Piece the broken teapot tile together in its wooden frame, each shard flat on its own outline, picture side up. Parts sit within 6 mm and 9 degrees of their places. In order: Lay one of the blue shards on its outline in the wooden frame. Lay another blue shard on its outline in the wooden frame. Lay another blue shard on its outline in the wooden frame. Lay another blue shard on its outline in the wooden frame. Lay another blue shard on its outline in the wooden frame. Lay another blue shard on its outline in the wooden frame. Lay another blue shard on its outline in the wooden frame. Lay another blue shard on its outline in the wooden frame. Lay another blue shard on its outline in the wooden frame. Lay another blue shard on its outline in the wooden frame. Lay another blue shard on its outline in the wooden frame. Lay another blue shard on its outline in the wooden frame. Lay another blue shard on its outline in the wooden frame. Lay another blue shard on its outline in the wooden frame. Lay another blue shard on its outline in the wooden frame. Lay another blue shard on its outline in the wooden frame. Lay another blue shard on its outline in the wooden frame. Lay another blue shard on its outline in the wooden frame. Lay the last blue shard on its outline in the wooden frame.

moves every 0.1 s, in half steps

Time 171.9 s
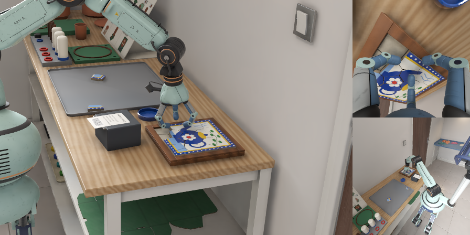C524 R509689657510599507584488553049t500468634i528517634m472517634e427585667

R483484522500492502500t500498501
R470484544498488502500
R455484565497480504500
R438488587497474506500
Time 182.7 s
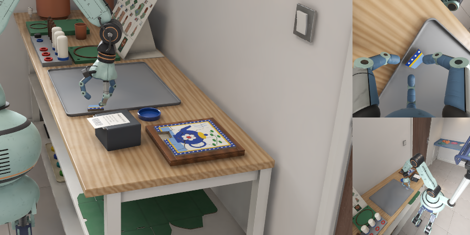C524 R441687693481598496460496592052t500466636i530517635m471517635e394560693

R454522512511450510500
R471520508507466507500
R483516506503480504500
R492508501
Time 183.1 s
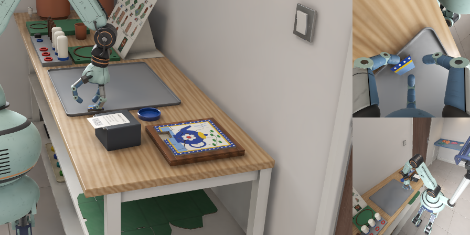C524 R433691695477597495436489576052t500466636i530517635m471517635e393561695

R498502500500498502500
hold
hold
R500502500t500505497i495498498m504498498
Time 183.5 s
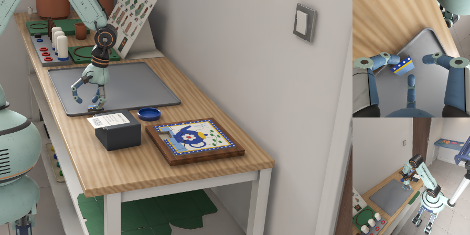C524 R433691695476597495436488576052t500466636i530517635m471517635e394561695

R502506500
R502510502i496498498
R502512502m502499499
R500512500m501499499
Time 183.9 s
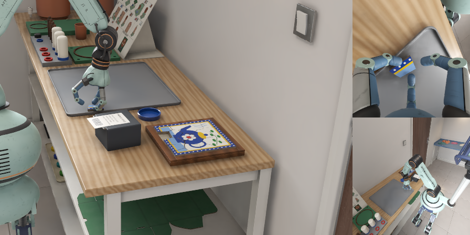C524 R433693695476597495436488576043t500471633i525515633m475515633e395562696

R500508500t500497501i499499499m502499499
Ri498499499
Rt500501500i500499500m500499500
Rm499500500
Rt500502500m499500500
Rt500506500i496498500m504498500
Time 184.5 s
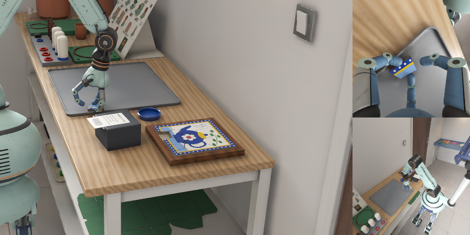C524 R433694695476597495436488576041t500471633i525514633m475514633e396563696

hold
Ri495498500
Rt500499500i496498500m500499500
Rt500501499i498499499m503497498
